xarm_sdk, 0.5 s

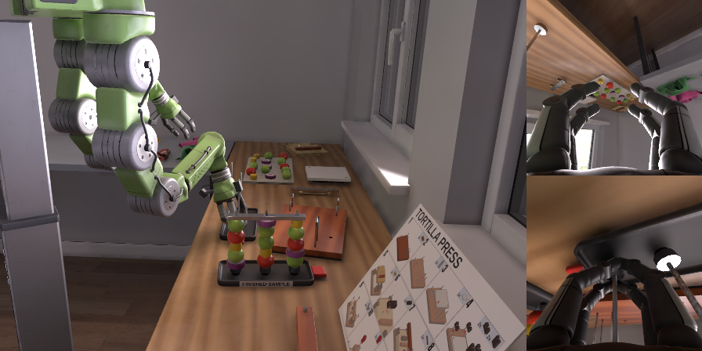R 443 -24 34, 22 -26 -94, 77 64 0, 0, tips 21 3 141, 18 9 147, -18 5 144, -18 -4 144. L 451 413 246, 59 16 -79, -26 97 1, 44, tips 18 30 146, 18 -30 147, -18 -30 147, -18 30 147. Base. Camera -172 -1147 585, 51 81 -29, 85 -52 2
right.set_servo_cartesian([443.0, -23.6, 34.0, -180.0, 20.0, 130.1])
right.set_gripper_position(0)
right.move_thumb(20.8, 3.1, 140.9)
right.move_index(18.4, 8.7, 147.2)
right.move_middle(-18.4, 5.4, 143.5)
right.move_ring(-18.4, -4.0, 143.8)
left.set_servo_cartesian([451.3, 412.9, 245.8, 179.6, 37.8, -165.3])
left.set_gripper_position(297)
left.move_thumb(18.5, 30.1, 146.4)
left.move_index(18.4, -30.0, 146.8)
left.move_middle(-18.4, -29.9, 146.6)
left.move_ring(-18.4, 30.2, 146.7)
base.move(0.0, 0.0, 0.0)

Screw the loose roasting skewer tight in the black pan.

right.set_servo_cartesian([444.8, -22.6, 31.5, -179.9, 20.1, 112.3])
right.move_thumb(17.8, 22.2, 127.8)
right.move_index(18.4, -34.6, 113.0)
right.move_middle(-18.4, -29.8, 117.5)
right.move_ring(-18.4, 33.3, 115.5)
left.set_servo_cartesian([452.1, 413.0, 245.4, 179.5, 37.7, -165.4])
left.set_gripper_position(295)
left.move_thumb(18.5, 29.9, 146.3)
left.move_index(18.4, -30.4, 147.1)
left.move_middle(-18.4, -29.6, 146.4)
left.move_ring(-18.4, 30.6, 146.4)
base.move(-0.1, 0.0, 0.0)
